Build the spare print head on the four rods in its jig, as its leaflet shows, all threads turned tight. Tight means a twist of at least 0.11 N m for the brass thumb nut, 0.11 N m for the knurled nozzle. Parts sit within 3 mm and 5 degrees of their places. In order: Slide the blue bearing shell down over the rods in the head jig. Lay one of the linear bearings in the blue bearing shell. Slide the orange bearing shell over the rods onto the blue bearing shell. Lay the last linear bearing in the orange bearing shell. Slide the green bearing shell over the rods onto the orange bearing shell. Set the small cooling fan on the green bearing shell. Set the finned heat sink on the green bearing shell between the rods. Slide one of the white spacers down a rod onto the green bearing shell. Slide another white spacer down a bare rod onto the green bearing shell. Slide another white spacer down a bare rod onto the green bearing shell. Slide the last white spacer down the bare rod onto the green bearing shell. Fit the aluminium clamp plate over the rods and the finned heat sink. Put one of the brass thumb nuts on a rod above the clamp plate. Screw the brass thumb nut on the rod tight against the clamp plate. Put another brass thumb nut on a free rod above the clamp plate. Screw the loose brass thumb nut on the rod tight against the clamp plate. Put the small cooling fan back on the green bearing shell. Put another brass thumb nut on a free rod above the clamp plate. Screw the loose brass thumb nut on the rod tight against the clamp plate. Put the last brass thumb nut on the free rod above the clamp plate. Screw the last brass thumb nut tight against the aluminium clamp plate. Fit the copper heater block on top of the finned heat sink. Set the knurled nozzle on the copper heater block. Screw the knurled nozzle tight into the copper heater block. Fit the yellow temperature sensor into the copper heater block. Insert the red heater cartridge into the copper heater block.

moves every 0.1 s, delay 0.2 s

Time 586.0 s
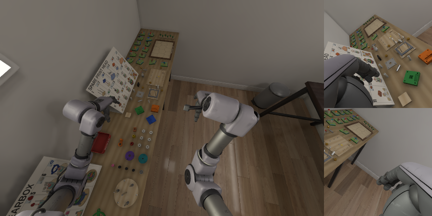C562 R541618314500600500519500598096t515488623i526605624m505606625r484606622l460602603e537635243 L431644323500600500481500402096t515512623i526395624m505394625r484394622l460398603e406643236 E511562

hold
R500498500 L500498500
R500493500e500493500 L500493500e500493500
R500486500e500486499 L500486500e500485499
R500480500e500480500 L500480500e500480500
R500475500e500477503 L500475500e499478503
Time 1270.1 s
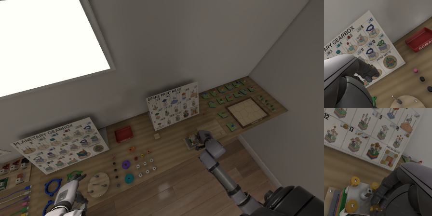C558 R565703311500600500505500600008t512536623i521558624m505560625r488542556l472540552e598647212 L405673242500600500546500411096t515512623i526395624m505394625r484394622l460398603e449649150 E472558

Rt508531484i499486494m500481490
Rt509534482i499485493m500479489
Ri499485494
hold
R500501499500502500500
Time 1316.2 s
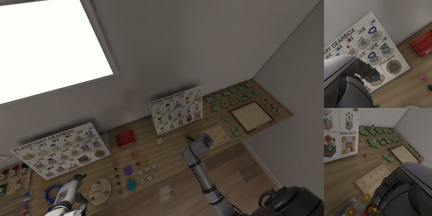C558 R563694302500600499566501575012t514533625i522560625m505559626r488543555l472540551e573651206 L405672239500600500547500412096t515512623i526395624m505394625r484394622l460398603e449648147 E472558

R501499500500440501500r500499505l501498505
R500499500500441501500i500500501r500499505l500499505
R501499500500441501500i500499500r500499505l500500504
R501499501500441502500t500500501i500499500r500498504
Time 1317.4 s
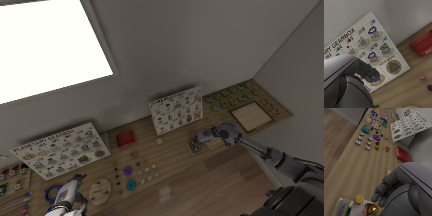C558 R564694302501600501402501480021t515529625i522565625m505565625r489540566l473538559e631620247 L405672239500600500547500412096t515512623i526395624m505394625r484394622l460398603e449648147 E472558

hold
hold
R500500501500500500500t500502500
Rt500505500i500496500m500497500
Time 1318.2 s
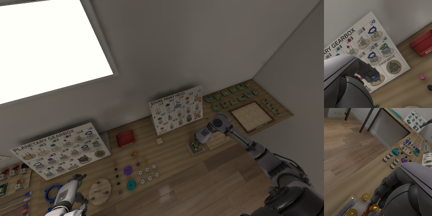C558 R564694303500600500418500443012t515534625i522561625m505561625r489540566l473538559e621630251 L405672239500600500547500412096t515512623i526395624m505394625r484394622l460398603e449648147 E472558

Rt500504499i500498500m500499500
Rt501509497i500496498m500498498r500500499l500500499
Rt502514496i499493498m500497498r500500497l500500497
R499500500500516500500t501512496i500494498m500496498
R498499499500540499500r500500497l500500498
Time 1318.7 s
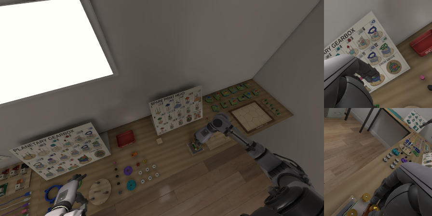C558 R564694302500600500418500443009t515535625i522560626m505559625r489540566l473538559e621630251 L405672239500600500547500412096t515512623i526395624m505394625r484394622l460398603e449648147 E472558

R500498498500553499500i499493498m500495498r500500497l500500498
R499498499501554500500t502512496i499492497l500500498
R498498500501553501500t503514495m500494497r500500497l500500498
R499499500501553501500l500501498
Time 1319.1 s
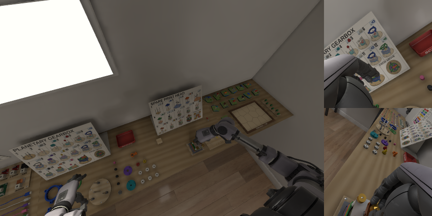C558 R564694302502600499401502487008t514536624i522560626m505560625r489540562l473538556e632619247 L405672239500600500547500412096t515512623i526395624m505394625r484394622l460398603e449648147 E472558

R500500500502552501500r500501497l500501498
R500500500502555500500l500501498
R500500499501560500500
R499500500501561500500r500501498l500501499
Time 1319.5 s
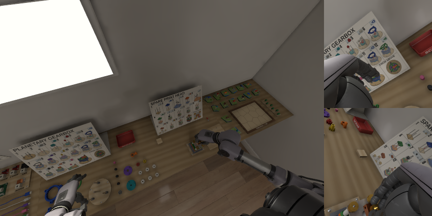C558 R564694302500600499420501559008t515537624i522559625m505559625r488541558l473539553e632621229 L405672239500600500547500412096t515512623i526395624m505394625r484394622l460398603e449648147 E472558

R499500500501560499500
R499500500501560498500
R499500501500561499500
R499499501500562499500
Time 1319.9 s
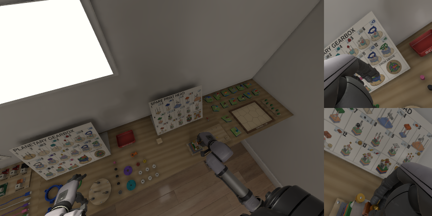C558 R564694302499600499495501600008t515536624i522559625m505559625r488542556l472540552e602642204 L405672239500600500547500412096t515512623i526395624m505394625r484394622l460398603e449648147 E472558

R500499501500562499500
R500500501500560499500
R500501501499557499500
R500500501499536498500
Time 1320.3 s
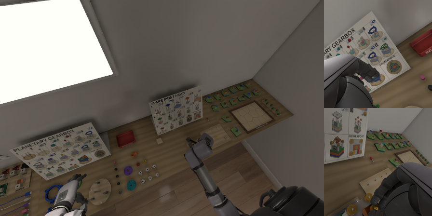C558 R563694302498600500574501567008t515536624i522559625m505559625r488542556l472540551e571652207 L405672239500600500547500412096t515512623i526395624m505394625r484394622l460398603e449648147 E472558

hold
hold
hold
Rt502513496m500495498r500501500l500500499
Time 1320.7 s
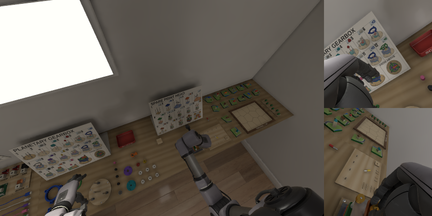C558 R563695303500600501598500519008t515536624i522559625m505559625r488542556l472540551e563655220 L405672239500600500547500412096t515512623i526395624m505394625r484394622l460398603e449648147 E472558

R500500500500494500500t501506498i500496499m500498499
R500499500500486500500t500499500i500501500m500500499r500499500l500500501
R501499499500468500500m500501500r500499500l500500501
R501498499500451501500i500501500
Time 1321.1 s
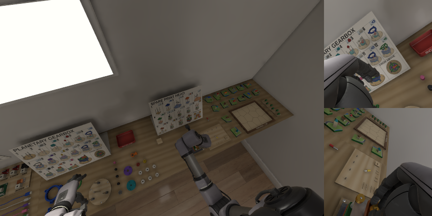C558 R563695303500600500598500522008t515536624i522559625m505559625r488543556l472540551e563654219 L405672239500600500547500412096t515512623i526395624m505394625r484394622l460398603e449648147 E472558

R501498498500443500500t500500499i500501500m500501500
R500498499500441500500t500499500i500502500m500502500
R500499500501440501500t500496500i500504500m500504500
R500500500501442501500m500503500
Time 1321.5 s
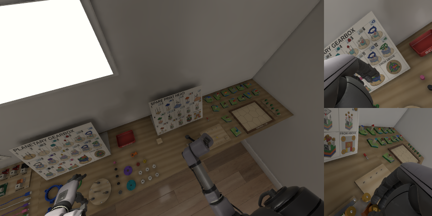C558 R563694302500600499567501574012t515534624i522561626m505560625r488542556l472540552e573651206 L405672239500600500547500412096t515512623i526395624m505394625r484394622l460398603e449648147 E472558

R500500499500442501500t500497500r500499504l500499503
R500500500500441501500r500498506l500498505
R502499500500441501500t500499500m500501501r500498506l500498505
R502499501499441501500r500499506l500499504
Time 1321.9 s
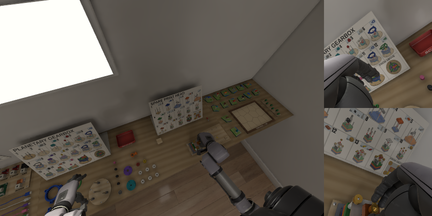C558 R563694302501600500486500599019t515530624i522565626m505564625r488542557l472540553e603641205 L405672239500600500547500412096t515512623i526395624m505394625r484394622l460398603e449648147 E472558

R500499501499443501500r500500504
R499498501499445501500l500500502
R498498500498446501500r500500501
R498498500498446501500r500500501
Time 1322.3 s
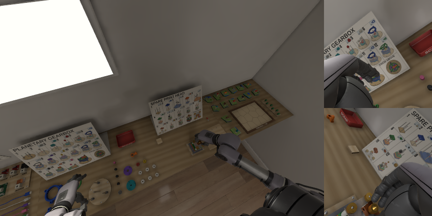C558 R564694302502600501417501555021t515529624i522565626m505565626r489540565l473538558e632621229 L405672239500600500547500412096t515512623i526395624m505394625r484394622l460398603e449648147 E472558

R499499500499446501500
R501502500499444501500
R501502501498456501500
R500500501498478501500
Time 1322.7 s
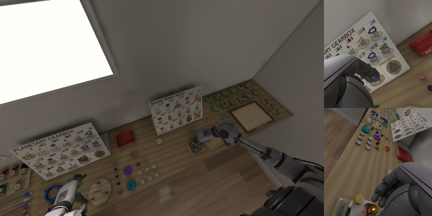C558 R564694302501600501402502479021t515529624i522565626m505565626r489540566l473538559e631620247 L405672239500600500547500412096t515512623i526395624m505394625r484394622l460398603e449648147 E472558

R501500500
hold
hold
hold
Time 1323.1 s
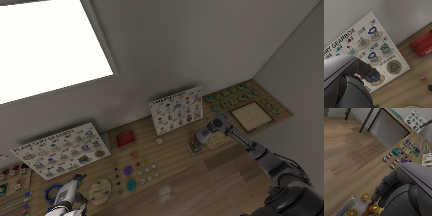C558 R564694302500600500418500443021t515529624i522565626m505565626r489540566l473538559e621630251 L405672239500600500547500412096t515512623i526395624m505394625r484394622l460398603e449648147 E472558

Rt500502500i500497500m500497500
Rt500505500i499494500m500494500
Rt500505500
Rt500505500i499494500m500494500
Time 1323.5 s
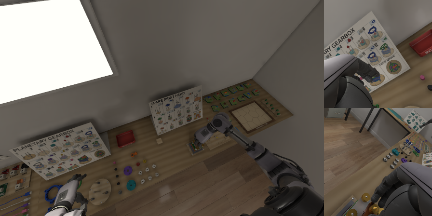C558 R564694302500600500418500443018t515530624i522563626m505563626r489540566l473538559e621630251 L405672239500600500547500412096t515512623i526395624m505394625r484394622l460398603e449648147 E472558

Rt500505500i500498500m500494500
Rt500502499i500498499m500499499
Rt501507498i500495498m500498498r500500499l500500499
Rt501512496i499493498m500495497r500500497l500500497
R500500500500506500500t501514495i499492497m500493497
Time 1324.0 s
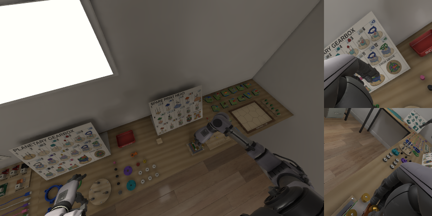C558 R564694302500600500418500443010t515534625i522559626m505558626r489540566l473538559e621630251 L405672239500600500547500412096t515512623i526395624m505394625r484394622l460398603e449648147 E472558

R499499499500527499500r500500497l500500498
R499499499500548499500t502514496i499491497m500493497r500500497l500500498
R500499499501555500500r500500497l500500498
R499498499501553501500i499492498r500500497l500500498
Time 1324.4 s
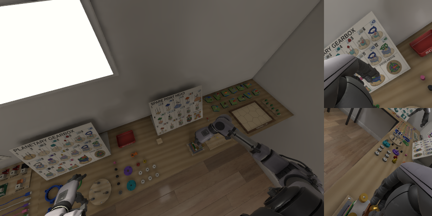C558 R564694302501600500406501467008t514535624i521558625m505558625r489540562l473538556e625626249 L405672239500600500547500412096t515512623i526395624m505394625r484394622l460398603e449648147 E472558

R499498499501553501500
R500499500501553501500r500501497l500501498
R500500500501554501500
R500501500501557500500
